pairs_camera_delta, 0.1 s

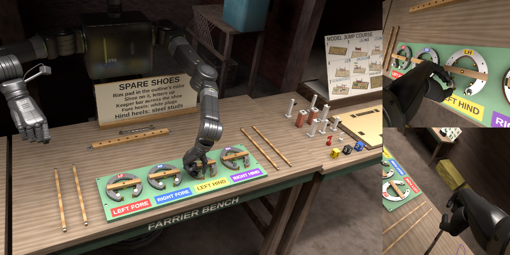R -445 38 947, -7 80 59, 70 46 -55, 10, tips 17 29 106, 17 65 108, 7 43 74, -10 40 66, -22 39 59. L 32 172 1246, 28 85 46, 90 -6 -44, 20, tips 16 -30 124, 23 -64 125, 6 -67 125, -10 -41 61, -22 -40 58. Base. Camera 920, 7 -81 -59

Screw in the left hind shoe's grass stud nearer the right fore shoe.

R: position x=+0 y=+0 z=+0 thumb thumb_x=+0 thumb_y=+0 thumb_z=+0 index index_x=+0 index_y=+0 index_z=+0 middle middle_x=+0 middle_y=+0 middle_z=+0 ring ring_x=+0 ring_y=+0 ring_z=+0 little little_x=+0 little_y=+0 little_z=+0 | L: position x=+2 y=-6 z=-3 rotation rx=+0.2 ry=+0.0 rz=-0.3 grip=-1 thumb thumb_x=+0 thumb_y=+0 thumb_z=+0 index index_x=+1 index_y=-2 index_z=+1 middle middle_x=+0 middle_y=+3 middle_z=+0 ring ring_x=+0 ring_y=+0 ring_z=+2 little little_x=+0 little_y=+0 little_z=+2 | base forward=+0 left=+0 turn_left=+0.0
